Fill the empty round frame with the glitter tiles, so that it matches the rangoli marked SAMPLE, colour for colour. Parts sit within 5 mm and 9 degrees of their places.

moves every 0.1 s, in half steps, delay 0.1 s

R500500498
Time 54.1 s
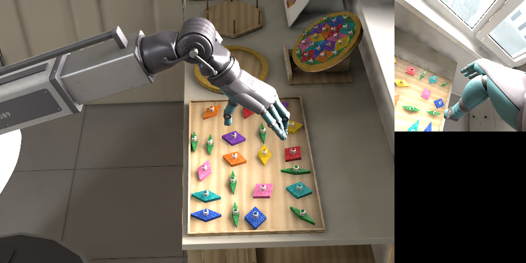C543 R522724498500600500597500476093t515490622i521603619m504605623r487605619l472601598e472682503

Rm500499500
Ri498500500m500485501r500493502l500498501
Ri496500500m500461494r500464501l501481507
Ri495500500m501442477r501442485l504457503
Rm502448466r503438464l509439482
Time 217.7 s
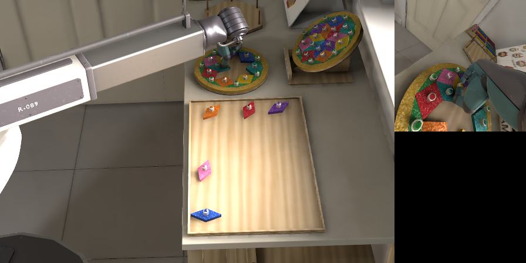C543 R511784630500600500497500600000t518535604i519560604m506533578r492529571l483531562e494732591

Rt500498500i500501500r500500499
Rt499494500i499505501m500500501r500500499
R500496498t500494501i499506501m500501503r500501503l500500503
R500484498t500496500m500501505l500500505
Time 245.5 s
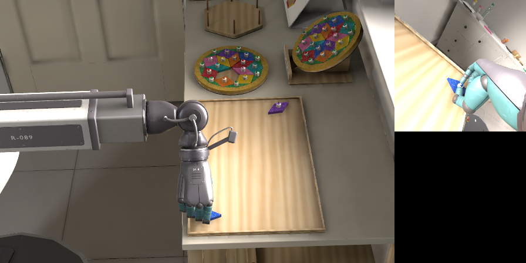C543 R494784490500600500501500400000t517535604i519558604m507534582r492531575l482531566e465733517

R500474500r500499496l501500497
R502466506500498500500m500500497r500499496
R502466516500494500500
R505474538500488500500
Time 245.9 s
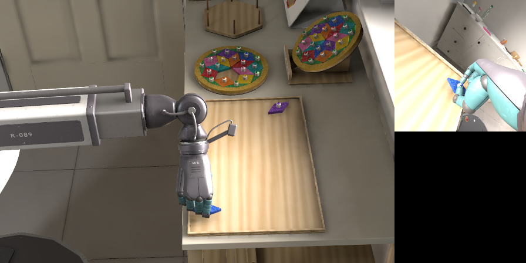C543 R494779491500600500502500400000t517536604i519559604m507533578r492529571l483531563e465729518

R507486560500482500500
R512494582500480500500
R512498600502480500500
R515500608502480500500
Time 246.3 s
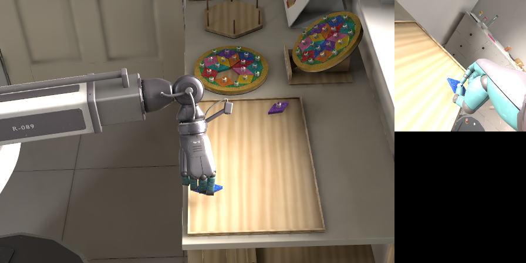C543 R496776505500600499515499401000t517536604i519559604m507533578r492529570l483531562e463726527

R515500608502480500500
R513500608502480500500
R513500608502480500500
R515500608502480500500
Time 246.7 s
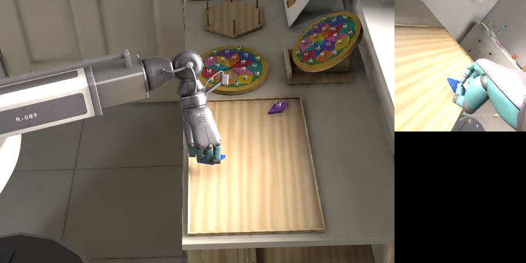C543 R498776529500600499529499404000t517536604i519559604m507533578r492529570l483531562e463726545

R515500608502480500500
R513500608502480500500
R513500608502480500500
R515500606502480500500
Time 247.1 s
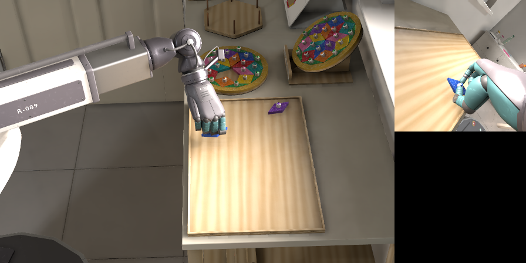C543 R501776552500600499542499409000t517536604i519559604m507533578r492529570l483531562e463726563

R515500606502480500500
R515500608502480500500
R515500608502480500500
R515500608502480500500
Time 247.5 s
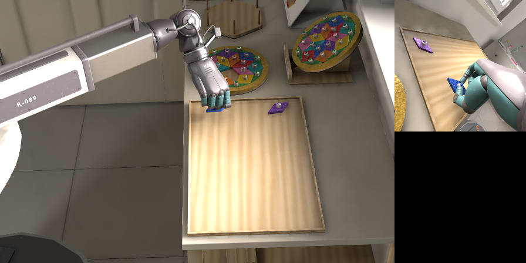C543 R504776575500600499555499417000t517536604i519559604m507533578r492529570l483531562e464726581

R513500606502480500500
R513498608502480500500
R515500606502480500500
R514502596502480500500
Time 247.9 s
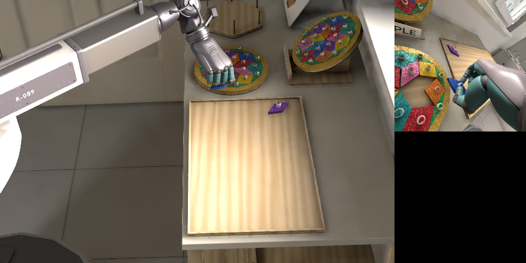C543 R507776598500600499567500425000t517536604i519559604m507533578r492529570l483531562e466726599

R510508578502480500500
R507508556502484500500
R505508534502488500500
R502504516
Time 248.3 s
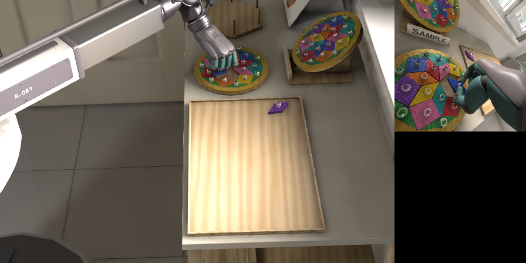C543 R509778613500600499575500434000t517536604i519559604m507533578r492529570l483531562e467727612

hold
hold
R502500498
Ri501496498m500500499r500500498
R502500498500498500500
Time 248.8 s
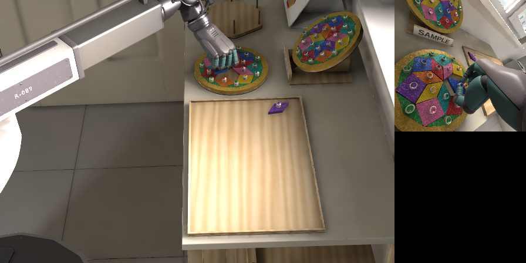C543 R509778615500600500577500436000t517536604i519559604m507533578r492529570l483531562e467727614

R500504498
R500514498500496500500
R500520498
R502520498500498500500
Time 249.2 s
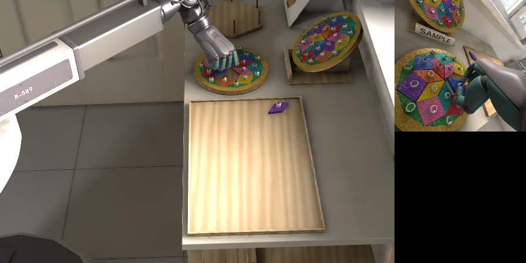C543 R509780615500600500578500437000t517536604i519558604m507533577r492529570l483531562e466728613

R502514498
R500510498
R498508498500498500500
R498506496
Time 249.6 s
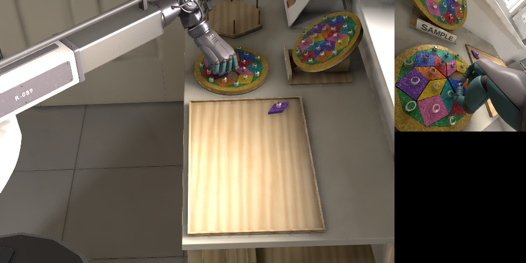C543 R509783615500600500578500438000t517536604i519558604m507533577r492529570l483531562e466732613

R500504496
hold
hold
hold
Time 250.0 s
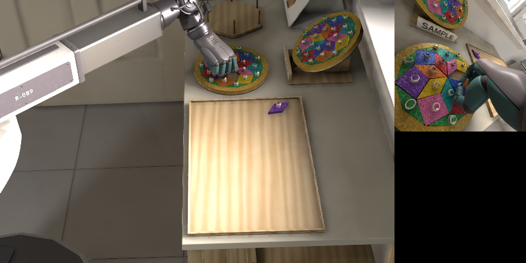C543 R509784615500600500579500438000t517536604i519558604m507533577r492529570l483531562e466732613

R500498498t500501500i500498499r500500499
Rt500501500i500499500r500500499
Rt500499500i500501500r499500500
R502498498r499500500
Rt500498500i500501500r500500499
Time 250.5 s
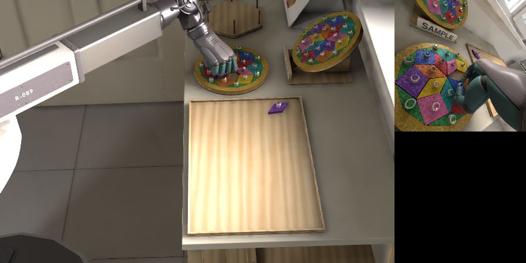C543 R509784615500600500579500438000t517535604i519559605m507533577r492529570l483531562e465732613

Rt500498500i500501500r500500499
Rt500495501i500505501
R500498498t500494501i499507501m500501503r500501503l500500502
R500486498t500496500i499505500m499502507r500500504
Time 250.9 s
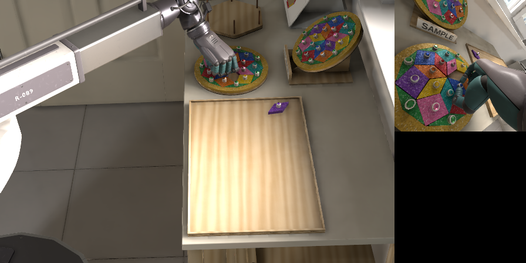C543 R509784615500600500579500438000t517532604i519561605m507533577r492529570l483531562e466732613

R502472498500498500500t500499499m499502508r499501506l500500502
R508468492500494500500r499501505l500501506
R516476484500488500500m500501503l500501506
R527488469500478500500m500501502r500501502
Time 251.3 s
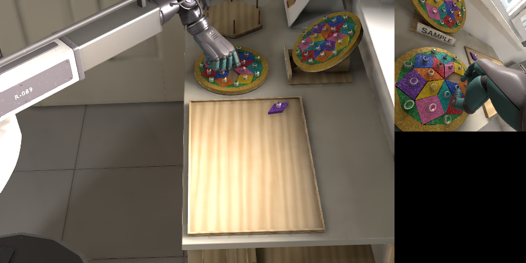C543 R509779614500600500580500440007t518529604i518566605m506535584r491530576l482531565e466728612

R541496457500470500500
R559498441502466500500l500501502
R568498430502466500500
R572498424500466498500
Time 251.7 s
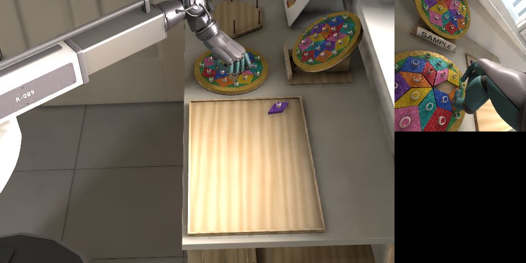C543 R517778606500600500590500457007t518529604i518566605m506536586r491531578l482532570e471727600

R574500422500466498500
R574500422500466498500
R572500424500466500500
R564506432502466500500
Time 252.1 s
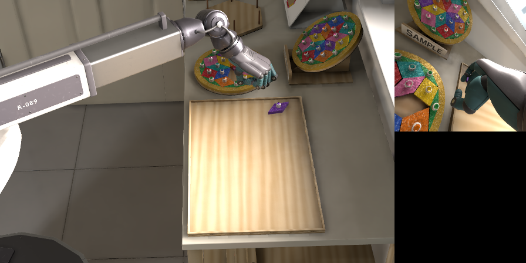C543 R532778590500600499598500480007t518529604i518566605m506536586r491531579l482532570e482727581

R555512443502468498500
R539512459500474498500
R523508473500480498500
R512504486
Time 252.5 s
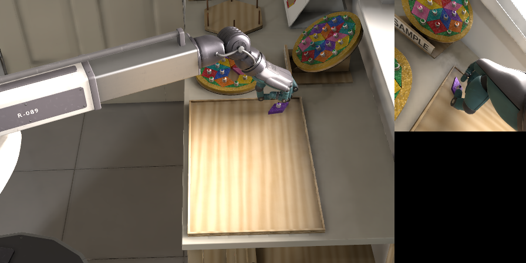C543 R544780579500600500600500503007t518529604i518566605m506536586r491531579l482532570e493729566

hold
hold
hold
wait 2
R498502500500498502500
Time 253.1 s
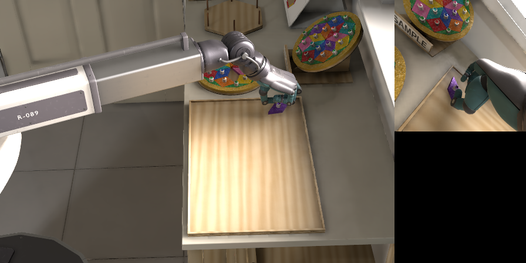C543 R545780577500600500600500507007t518529604i518566605m506536586r491531579l482532570e494729563

hold
hold
hold
R502510498t500503500i500497500
R502520498t500505500i500496500
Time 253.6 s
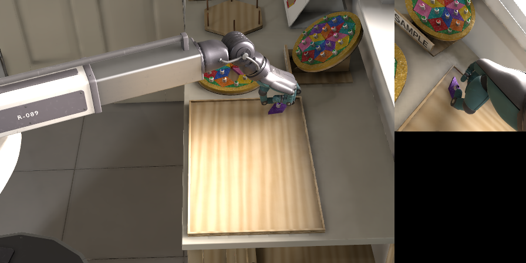C543 R545781577500600500600500508007t518529604i518566605m506536586r491531579l482532570e494729564

R500522498i500495500
R500514498i501495499
Rt500502500i501495499
Ri501495499
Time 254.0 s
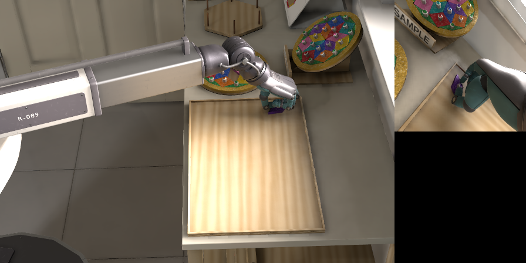C543 R545785577500600500600500508000t518534604i518562605m506536586r491531579l482532570e494733563

Rt500502500i501495499
Rt500500499i500499499r500500498
Rt500501498i500499498m500499496r500499496l501499497
Rt500502498i500497498m500498496l501499496
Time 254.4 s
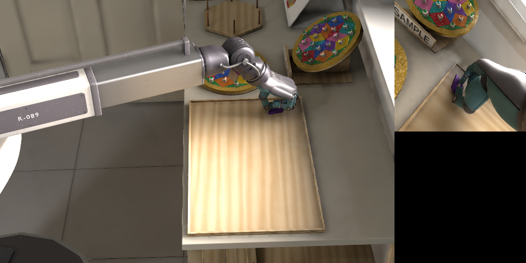C543 R545785577500600500600500508000t517534604i519558604m506536586r491532579l482532570e494733563

R500498498t500504499m500498496r500499496
R500486498m500498496r500499496l501500497
R500472500m500499496r500499496l501500497
R498464502500494500500t501502499r500499496l501500497
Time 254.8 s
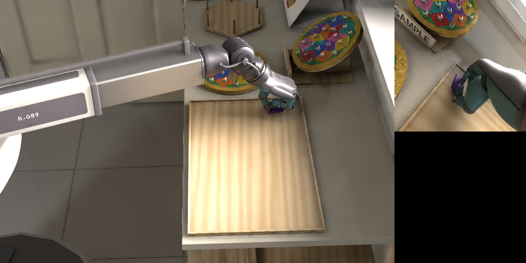C543 R545784577500600500600500508000t517535604i519558604m506534582r491530575l483531566e494732563

R492466508500488500500i501496498m500500497r500499496
R486474516500476498500
R479484527502468500500
R471492537502464500500
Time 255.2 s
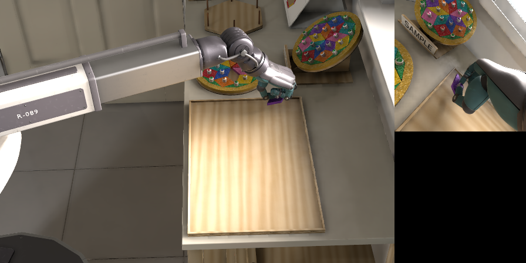C543 R543777579500600499598500517000t518536604i519558604m506534578r492529571l483531562e493727563

R465496545500462500500
R463498547500462500500
R461500547500462502500
R461500547502462502500
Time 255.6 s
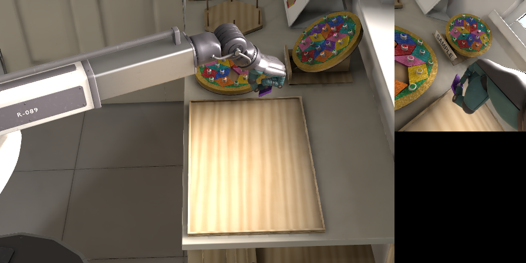C543 R536776588501600499590500543000t518536604i519558604m506534577r492529571l483531562e489726565

R463500549502462500500
R463500547502462500500
R461500547500462502500
R461500549500462502500
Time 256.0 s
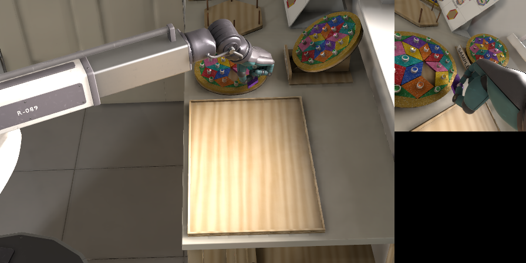C543 R528776599501600500575500566000t518536604i519558604m506534577r492529571l483531562e486726569

R463500547502462502500
R469506541502462500500
R473510535500464500500
R481508524500470502500
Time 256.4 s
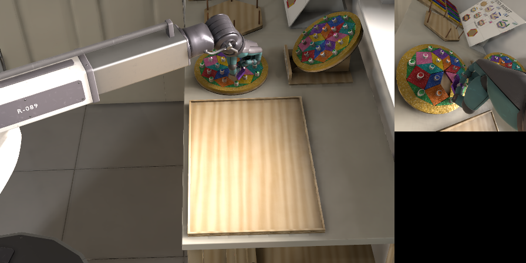C543 R521777609501600500554500584000t518536604i519558604m506534577r492529571l483531562e486726574

R488504514502478502500
R496502504
R500502500
hold
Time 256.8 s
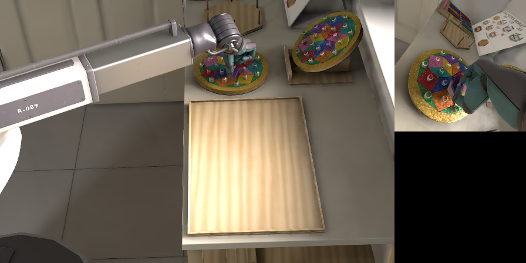C543 R518778613501600500540500592000t518536604i519558604m506534577r492529571l483531562e487727576

hold
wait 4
R502498496
hold
hold
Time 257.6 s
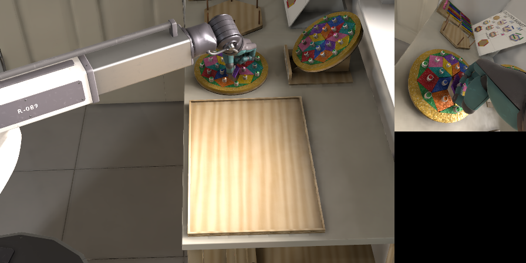C543 R518778613500600500540500592000t518536604i519558604m506534577r492529571l483531562e487728576

hold
R500508498500494500500t499502498r500500498
R500514498500490500500
R500516498
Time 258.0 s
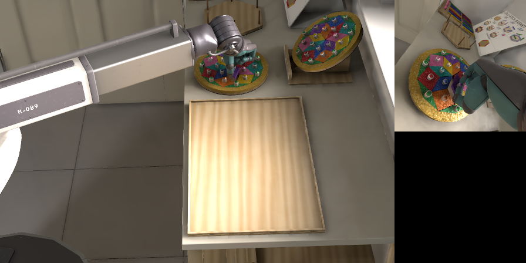C543 R518779613500600500537500593000t518536604i519558604m506534577r492529570l483531562e488728575

R500514498
hold
hold
hold
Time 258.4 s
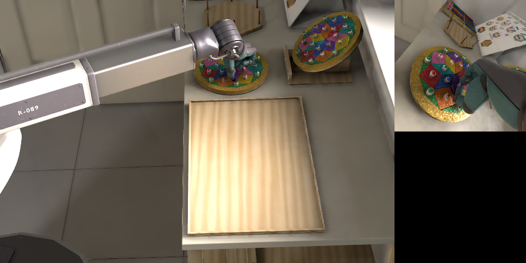C543 R518782613500600500536500593000t518536604i519558604m506534577r492529570l483531562e488731575

R502500498500502500500
R500500496500504500500
R500500496500504500500
hold
hold
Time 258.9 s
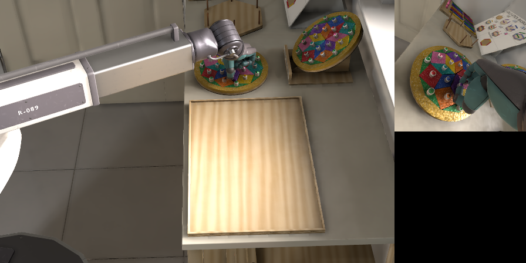C543 R518782612500600500538500593000t518536604i519558604m506534577r492529570l483531562e488731575

R500504500
R500506500
R502506498
R502504496
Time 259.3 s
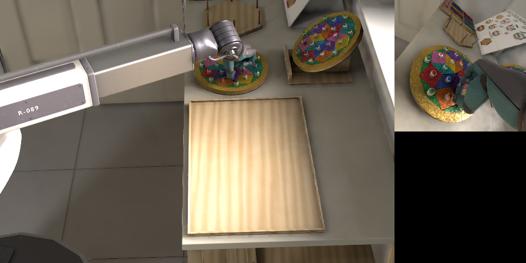C543 R518783613500600500538500593000t518536604i519558604m506534577r492529570l483531562e488731575

R502504496
R500504498500498500500
R500504498
R500504498
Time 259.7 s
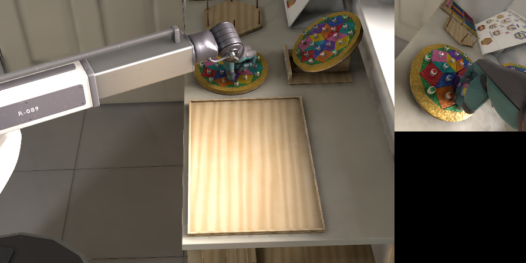C543 R518784612500600500537500593000t518536604i519558604m506534577r492529570l483531562e488732575

hold
hold
hold
R502498498t500501499i500498499r500500499
Rt501500500i500501500r500500499
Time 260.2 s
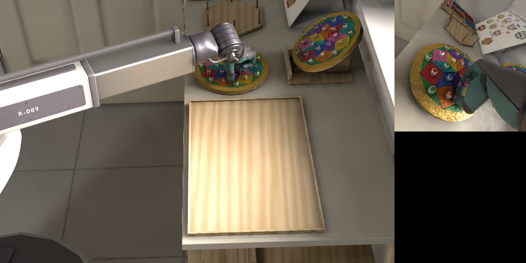C543 R518784612500600500537500593000t518536604i519558604m506534577r492529570l483531562e488733575

Rt500499500r499500500
R500498498r499500500
Rt500498500i500501500r500500499
Rt500498500r500500499
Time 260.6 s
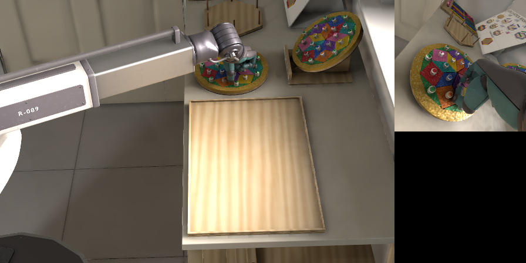C543 R518784612500600500537500593000t518535604i519560605m506534577r491529571l483531562e488732575

Rt499494501i499505501m500500501r501500500
R500496498t500498500i500502500m500501503r500501503l500500502
R500484498t500496500i499504500m500501505l499501504
R500472496t500495500i499506500m500501505r499501503l499501504
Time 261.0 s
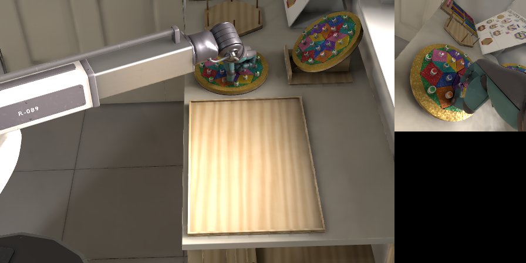C543 R518784612500600500537500593003t517531604i519563605m506534579r492530572l483531563e488732575

R498466492t499491500i498509500m500501505r500501503l499501504
R492466486t499491501i499510500m500501503r500501503
R483464474t499495501m500501503r500501503l500501502
R473460461m500501502l501500503
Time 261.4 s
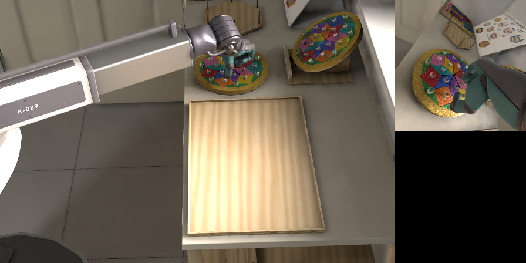C543 R516777610500600500537500593017t517522605i517573605m506535585r492531576l482532568e487727574

R465458445
R456456435
R454456433
R454464435
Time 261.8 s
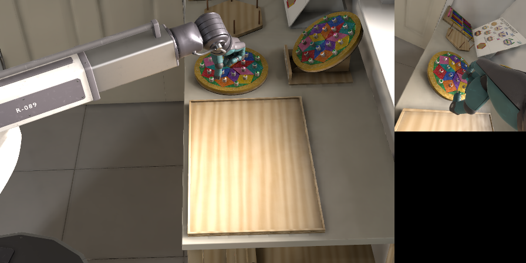C543 R508768599501600500537499593020t516521605i517576605m506536586r491532578l482532570e479720565

R460472439
R467480449
R477486463
R485492478
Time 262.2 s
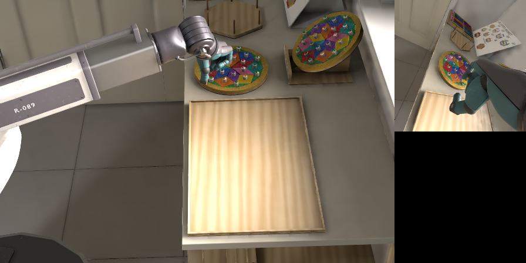C543 R500762588501600500537499593020t516521605i517576605m506536586r491532578l482532570e470715554

R494496488
hold
hold
hold
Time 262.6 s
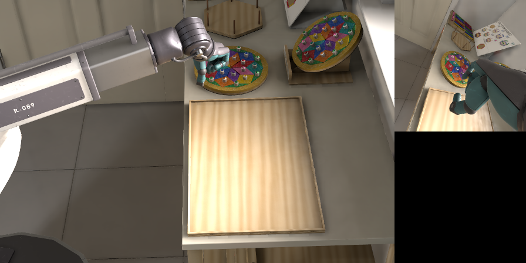C543 R499761586500600500537500593020t516521605i517576605m506536586r491532578l482532570e468714551

hold
hold
hold
hold
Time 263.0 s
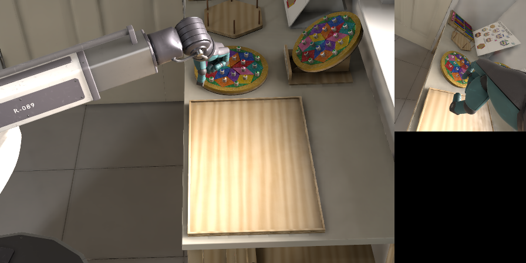C543 R499761586500600500537500593020t516521605i517576605m506536586r491532578l482532570e468714551

hold
hold
hold
hold
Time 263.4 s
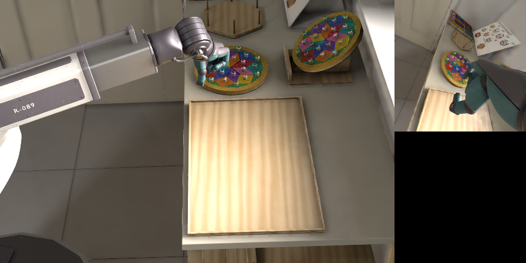C543 R499761586500600500537500593020t516521605i517576605m506536586r491532578l482532570e468714551

done
